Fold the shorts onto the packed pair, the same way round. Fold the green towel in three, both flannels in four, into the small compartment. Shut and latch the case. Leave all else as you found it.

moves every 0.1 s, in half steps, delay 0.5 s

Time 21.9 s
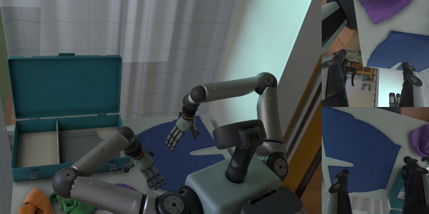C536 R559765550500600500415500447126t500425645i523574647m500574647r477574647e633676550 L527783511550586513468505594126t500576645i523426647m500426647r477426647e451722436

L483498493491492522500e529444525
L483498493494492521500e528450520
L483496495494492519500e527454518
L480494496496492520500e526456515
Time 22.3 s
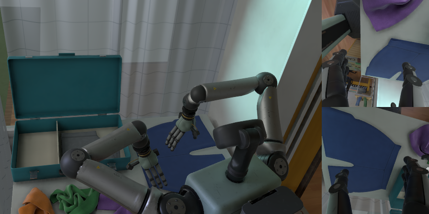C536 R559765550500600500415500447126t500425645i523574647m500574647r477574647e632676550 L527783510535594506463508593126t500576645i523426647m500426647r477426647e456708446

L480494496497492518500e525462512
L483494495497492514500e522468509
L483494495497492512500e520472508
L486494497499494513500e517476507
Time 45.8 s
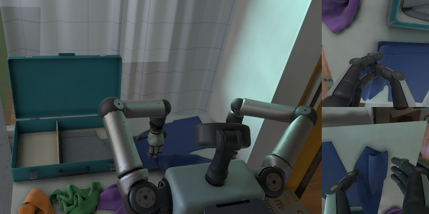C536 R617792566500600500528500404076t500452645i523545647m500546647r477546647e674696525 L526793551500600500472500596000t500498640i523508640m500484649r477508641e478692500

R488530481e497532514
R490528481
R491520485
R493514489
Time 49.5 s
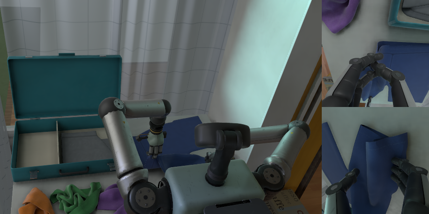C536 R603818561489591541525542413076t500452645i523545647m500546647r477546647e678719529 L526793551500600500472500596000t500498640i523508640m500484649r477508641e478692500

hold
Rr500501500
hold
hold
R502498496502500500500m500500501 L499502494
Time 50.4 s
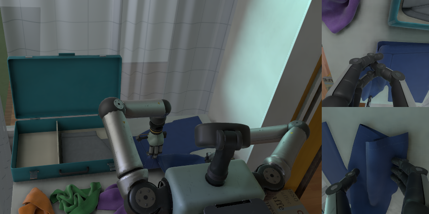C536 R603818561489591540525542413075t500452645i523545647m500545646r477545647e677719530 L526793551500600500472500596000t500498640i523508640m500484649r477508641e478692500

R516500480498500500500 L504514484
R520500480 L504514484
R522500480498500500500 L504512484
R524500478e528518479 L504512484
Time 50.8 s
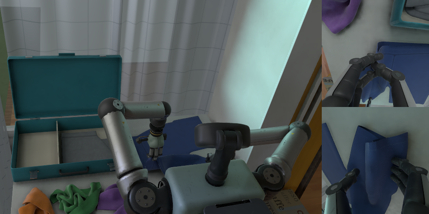C536 R604818560489591541525542413075t500452645i523545647m500545647r477545647e679720529 L526795549500600500472500596000t500498640i523508640m500484649r477508641e477693500

R522500478498500498500e524522478 L504510484
R522500478m500502500e523514476 L503512486
R522500480498500498500 L503514486
R522502480496500498500i500501500m500502499r500503500 L504514484
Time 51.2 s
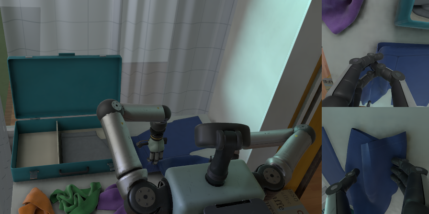C536 R608818556489591540525541413075t500452645i523545647m500545647r477545647e683720526 L527799546500600500472500596000t500498640i523508640m500484649r477508641e476695501

R520502480494500497500 L504516482
R520502480494500497500 L504516484
R520502480494500497500 L504518484
R520502478492500497500 L504518484
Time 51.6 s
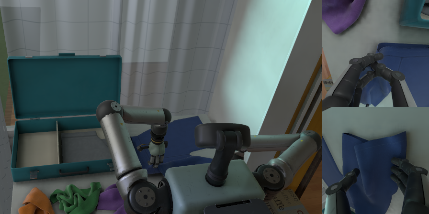C536 R613818551489592538525540412075t500452645i523545647m500545647r477545647e689724520 L528801544500600500472500596000t500498640i523508640m500484649r477508641e476697501

R520502480492500497500 L504518484
R518502482494500497500m500501501 L502518484
R516502484494500497500 L501516486
R513502487 L501510490
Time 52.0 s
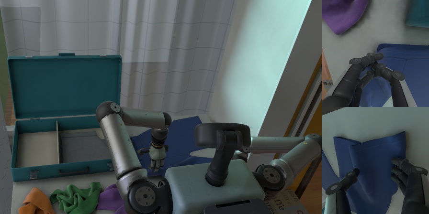C536 R618819547491593535526536410076t500452645i523545647m500546646r477545647e693724516 L529805541500600500472500596000t500498640i523508640m500484649r477508641e475699502

R509502491496500500500 L501508492
R505502492m500501500
hold
hold
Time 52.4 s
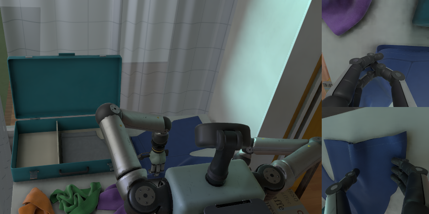C536 R622820543492595529526530408076t500452645i523545647m500546646r477545646e696725512 L530809538500600500472500596000t500498640i523508640m500484649r477508641e475701502

hold
hold
hold
L496498498
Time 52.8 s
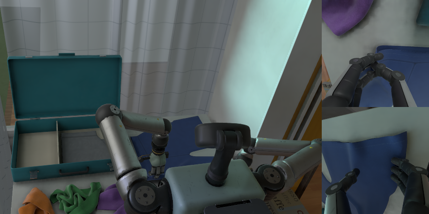C536 R624820542492596526526528408075t500452645i523545647m500545647r477545647e697726510 L530811537500600500472500596000t500498640i523508640m500484649r477508641e475703503

hold
Ri500501500r500503500
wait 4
R502498498498500498500t500503500i500497500m500497500r500497500
R506494499494500497500t500507500i500495500m500495500r500495500
R510492501488498497500t500510500
R512492501484498494500t500504500i500495500m500495500r500495500
R514494499483500494500t500504500i500495500m500495500r500495500
R514496499483500494500t500503500i500495500m500495500r500495500
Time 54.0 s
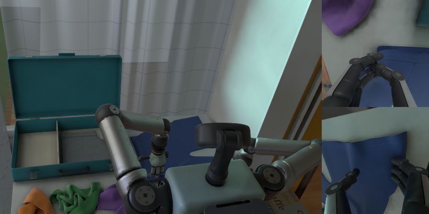C536 R624820542492596526526528408075t500452645i523545647m500545647r477545646e697725510 L530811537500600500472500596000t500498640i523508640m500484649r477508641e474702503

R516500500484500494500t500504499i500499500m500499500r500498500
R516502500484500494500t500514497i500494499m500494499r500494499
R516506498484500496500t500501500i500499500m500499500r500499500
R514510497484500496500t500508499i500495500m500495500r500495500
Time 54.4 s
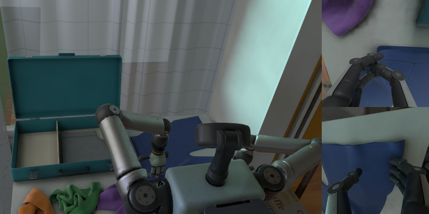C536 R626819542495598518528519406064t500459645i523541647m500541647r477541647e697724511 L530811537500600500472500596000t500498640i523508640m500484649r477508641e474702503

R512510497488500497500t500495501i500501500m500501500r500501500
R508508497492500497500i500501500r500501500e487496513
Re493492507
Rm500501500
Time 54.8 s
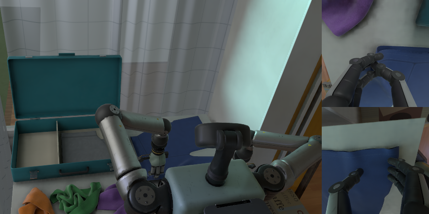C536 R630819542499600506528506404055t500464645i523537646m500537646r477537646e695723513 L530811537500600500472500596000t500498640i523508640m500484649r477508641e474702503

hold
hold
R500500498
R500502498
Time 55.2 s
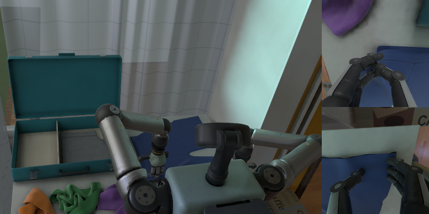C536 R633822542500600497528497404052t500465645i523535646m500535646r477535646e694723515 L530811537500600500472500596000t500498640i523508640m500484649r477508641e474702503

R498502498
R498502498
R498504498
R498504498
R498502498
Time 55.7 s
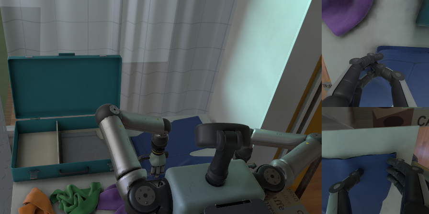C536 R633822542501600497528497404055t500463645i523535646m500535646r477535646e693722515 L530811537500600500472500596000t500498640i523508640m500484649r477508641e474702503

R500502496
R500502496
hold
hold
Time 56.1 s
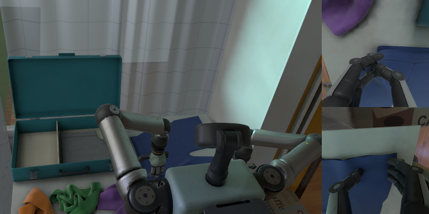C536 R633823542501600497528497404055t500463645i523535646m500535646r477535646e693723515 L530811537500600500472500596000t500498640i523508640m500484649r477508641e474702503

R498504498
hold
Rt500499501r500500501
R500502496i500500501
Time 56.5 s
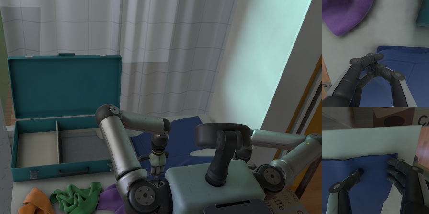C536 R633823542500600497528497404055t500463645i523535646m500536646r477536646e693723515 L530811537500600500472500596000t500498640i523508640m500484649r477508641e474702503

hold
Rt500498501m500500501
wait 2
Rt500501500i500498500m500498500r500498500
Rt500504499
R498502498t500509498i500495499m500495499r500495499
Rt500513498i500493499m500493499r500493499
Rt500514498i500492499m500492499r500492499
R500502498t500513497i500492499m500492499r500492499
R500502500t500508498i500494499
Rt500503500m500496500r500496500
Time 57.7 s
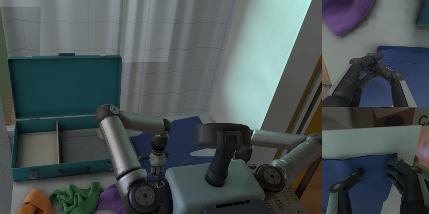C536 R633823542500600497528497404053t500464645i523534647m500535647r477535647e693723515 L530811537500600500472500596000t500498640i523508640m500484649r477508641e474703503

R498502498t500499501i500498500
Rt500498502i500499501m500499501
R500502498
Rt500498502
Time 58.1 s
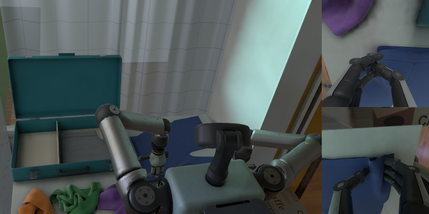C536 R633823542501600497528497404031t500477643i523526646m500526646r477527646e693723515 L530811537500600500472500596000t500498640i523508640m500484649r477508641e474702503

hold
R500504500t500496501i500501500m500502500r500501500
Rt500493501i500504500m500504500r500503500
Rt500491501i500505500m500505500r500505500
R500502498t500491502i500505501m500505501r500505501
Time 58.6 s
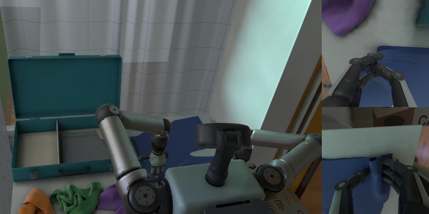C536 R633823542500600497528497404028t500478643i523524646m500524646r477524646e693723515 L530811537500600500472500596000t500498640i523508640m500484649r477508641e474702503

Rt500491502i500504501m500504501r500504501
Rt500492502i500504501m500503501r500503501
Rt500492501m500503500
Rt500497501i500499500m500499500r500499500
Rt500502500
R498502500t500509498i500495499m500495499r500496499
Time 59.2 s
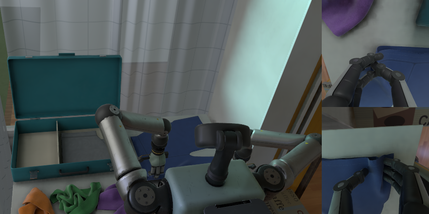C536 R633823542500600497528497404036t500474644i523527646m500527646r477528646e693723515 L530811537500600500472500596000t500498640i523508640m500484649r477508641e474703503

Rt500514496i500492498m500492498r500493498
Rt500519495i500490498m500490498r500490498
R500502498t500517494i500490498m500490498r500490498
Rt500510497i500494499m500494499r500493499
Rt500503500i500497500m500497500r500496500
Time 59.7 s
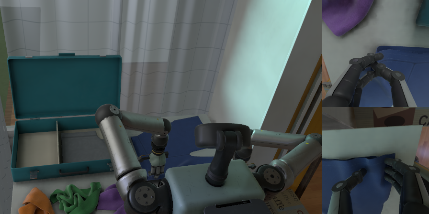C536 R633823542500600497528497404041t500470645i523529647m500529647r477529647e693723515 L530811537500600500472500596000t500498640i523508640m500484649r477508641e474702503

R498502498t500497503i500499501m500499501r500499501
Rt500495503i500501501m500501501r500501501
R500502498t500495503m500501502r500501502
Ri500501501
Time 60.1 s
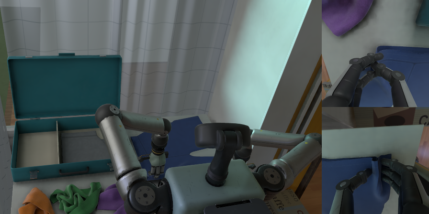C536 R632823542500600497528497404017t500486641i523520645m500520645r477521645e693723516 L530811537500600500472500596000t500498640i523508640m500484649r477508641e474702503

Ri500501501r500502501
R500504500t500496502i500502502m500503501r500503501
Rt500493502i500504501m500505501r500504501
Rt500491502i500505501m500505501r500505501
R500504498t500491502i500505501m500505501
Rt500491502i500505501m500505501r500504501
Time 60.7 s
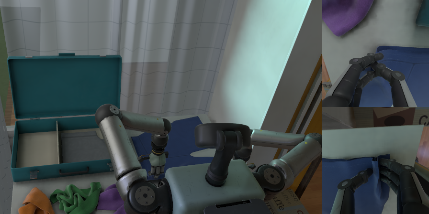C536 R632823542500600497528497404015t500485643i523518645m500517645r477517645e693723516 L530811537500600500472500596000t500498640i523508640m500484649r477508641e474702503

R498502498t500491502i500504501r500504501
Rt500491502i500504501m500504501
Rt500496502i500500501m500500501r500500501
R500504498t500502500i500499500m500499500r500499500
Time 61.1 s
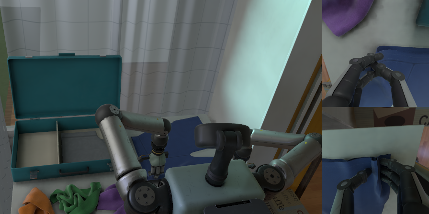C536 R632823543500600497528497404020t500482644i523520646m500520646r477520646e693723516 L530811537500600500472500596000t500498640i523508640m500484649r477508641e474702503

Rt500509498i500495499m500495499r500495499
R500504498t500516494i500491497m500492497r500491497
R500502498t500518493i500490497m500490497r500490497
Rt500517493i500490497m500490497r500490497
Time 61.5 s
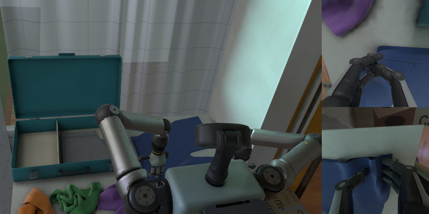C536 R632823543500600497528497404029t500477645i523523647m500523647r477523647e693723516 L530811537500600500472500596000t500498640i523508640m500484649r477508641e474703503

R498500500t500510497i500494499m500494499r500494499
R498502498t500502500i500498500m500498500r500497500
Rt500498502i500501501m500499501r500500501
Rt500496503i500502502m500500502r500502502
R500502498t500495503i500503502m500501502
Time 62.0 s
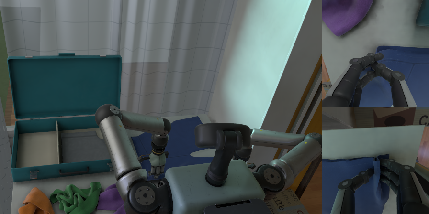C536 R632823543500600497528497404007t500491640i523515644m500515644r477515644e693723516 L530811537500600500472500596000t500498640i523508640m500484649r477508641e474703503

Rt500495503r500503502
R498504498
Rt500496501m500502501
R500504498t500495502i500502502r500502502
R500504500
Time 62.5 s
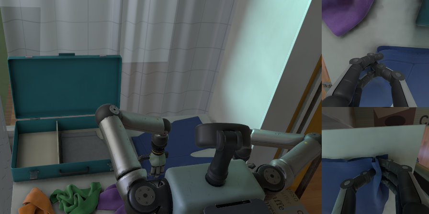C536 R632824543501600497528497404003t500492641i523512644m500513644r477511644e692723516 L530811537500600500472500596000t500498640i523508640m500484649r477508641e474702503

Rt500497502
R498504500t500502501i500498501m500498501r500498501
Ri500497501m500497501r500497501
R500502500t500503501i500496501r500496501
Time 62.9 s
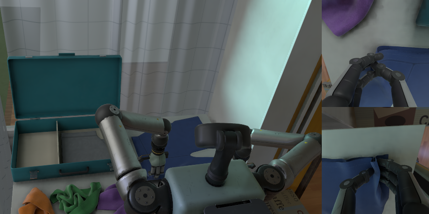C536 R632823543501600497528497404008t500488643i523513645m500513645r477512645e692723516 L530811537500600500472500596000t500498640i523508640m500484649r477508641e474702503

Rt500503500i500496500m500496500r500496500
Rt500504500i500495500m500495500r500495500
Rt500504500i500495500r500495500
Rt500504500i500495500m500495500
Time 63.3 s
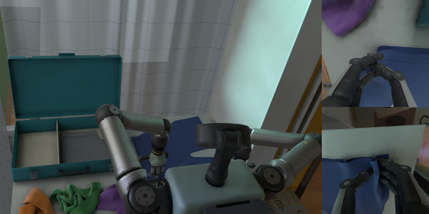C536 R632823543501600497528497404010t500487644i523513646m500514646r477513646e692723516 L530811537500600500472500596000t500498640i523508640m500484649r477508641e474703503

Rt500505500i500495500m500495500r500495500
Rt500500499i500495500m500494500r500495500
R498504498t500500499i500495500m500499499r500494500
R498502498t500512495i500495498m500493497r500494498
